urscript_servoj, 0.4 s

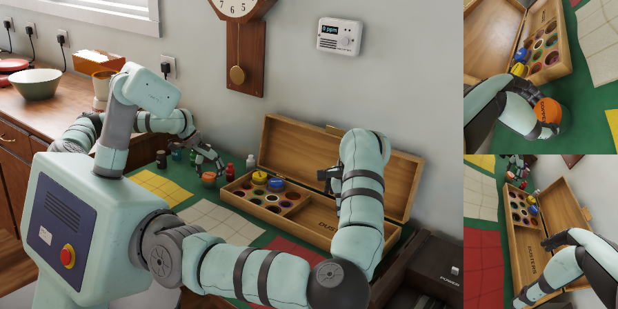R joints 4 102 43 108 146 -88 9, 480 -349 202, 0 0 -100, 70 72 0, 81, tips 13 -10 103, 18 89 104, 3 90 105. L joints 81 71 -50 111 106 -69 20, 570 148 42, 0 0 -100, -55 83 0, 40, tips 13 -13 105, 18 -65 105, 4 -66 105. Torso joints 81. Base. Camera -282 -744 733, 66 61 -45, 68 -73 0
servoj([0.0779, 1.7800, 0.7467, 1.8836, 2.5413, -1.5367, 0.1535]) # right
rq_move(0) # right
set_thumb([0.013, -0.010, 0.103]) # right
set_index([0.018, 0.089, 0.104]) # right
set_middle([0.003, 0.090, 0.105]) # right
servoj([1.4056, 1.2409, -0.8780, 1.9359, 1.8460, -1.2064, 0.3484]) # left
rq_move(128) # left
set_thumb([0.013, -0.013, 0.105]) # left
set_index([0.018, -0.065, 0.105]) # left
set_middle([0.004, -0.066, 0.105]) # left
set_torso([0.081])
set_base([0.000, 0.000, 0.0000])

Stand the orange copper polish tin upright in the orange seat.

servoj([1.4213, 1.2470, -0.8748, 1.9366, 1.8652, -1.2197, 0.3540]) # left
rq_move(175) # left
set_thumb([0.014, -0.029, 0.102]) # left
set_index([0.018, -0.054, 0.103]) # left
set_middle([0.003, -0.059, 0.103]) # left
